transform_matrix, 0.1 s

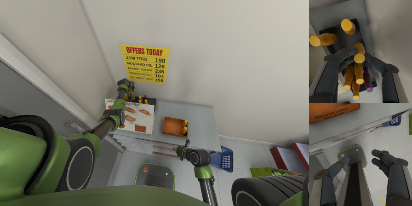R 264 -158 161, 15 -15 -98, -25 -96 11, 53, tips 0 -36 145, 12 34 147, -12 34 147. L 760 359 143, 12 12 -98, 93 -35 8, 16, tips 0 16 145, 12 -14 146, -12 -19 146. Base. Camera 106 13 948, 57 9 -82, 16 -99 0
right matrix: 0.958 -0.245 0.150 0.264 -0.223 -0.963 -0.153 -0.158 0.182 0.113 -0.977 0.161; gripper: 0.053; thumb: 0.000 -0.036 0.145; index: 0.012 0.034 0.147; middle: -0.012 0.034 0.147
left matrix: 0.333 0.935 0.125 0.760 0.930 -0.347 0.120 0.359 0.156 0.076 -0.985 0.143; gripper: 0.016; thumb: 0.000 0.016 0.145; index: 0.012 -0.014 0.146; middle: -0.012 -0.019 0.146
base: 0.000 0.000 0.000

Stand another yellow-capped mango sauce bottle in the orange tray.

right matrix: 0.958 -0.245 0.150 0.264 -0.223 -0.963 -0.152 -0.158 0.182 0.112 -0.977 0.162; gripper: 0.054
left matrix: 0.336 0.933 0.125 0.758 0.929 -0.351 0.119 0.349 0.155 0.076 -0.985 0.189; gripper: 0.001; thumb: 0.000 0.008 0.141; index: 0.012 -0.007 0.144; middle: -0.012 -0.010 0.143
